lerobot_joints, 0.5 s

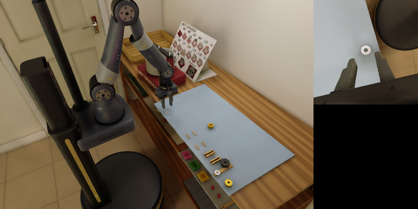R joints 11 32 117 -1 31 -99, 369 -61 70, 0 -1 -100, -100 2 0, 36. Torso joints 515. Base. Camera -44 -858 841, 31 70 -65, 89 -46 -7
{"j1.pos": 10.9, "j2.pos": 31.6, "j3.pos": 117.0, "j4.pos": -0.6, "j5.pos": 31.4, "j6.pos": -99.0, "grip.pos": 32, "t1.pos": 514.9, "forward.pos": 0.0, "left.pos": 0.0, "turn_left.pos": 0.0}

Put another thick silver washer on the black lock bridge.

{"j1.pos": 11.1, "j2.pos": 36.0, "j3.pos": 117.3, "j4.pos": -0.7, "j5.pos": 26.8, "j6.pos": -98.5, "grip.pos": 32, "t1.pos": 514.9, "forward.pos": 0.0, "left.pos": 0.0, "turn_left.pos": 0.0}
